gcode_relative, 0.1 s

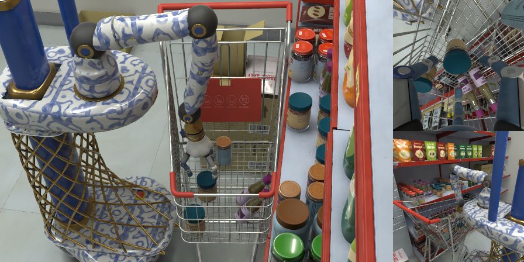R 389 -17 139, 17 -9 -98, 94 31 14, 90, tips 0 -52 147, 46 27 146, -46 27 146. Base. Camera 669 -1261 1593, -17 69 -70, 98 19 -5

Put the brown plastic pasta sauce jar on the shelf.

G91 G1 X1.4 Y-1.7 Z-11.6 A0.0 B0.0 C0.0 S84.0
